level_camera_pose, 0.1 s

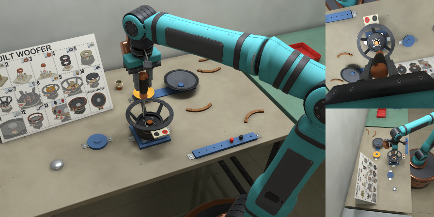R -46 678 887, 1 100 0, -89 2 -46, 33. Camera 901, 2 66 75, 100 -3 0
R488670472501600500411502454033

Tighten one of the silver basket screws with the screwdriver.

R488669472501600501448501414023
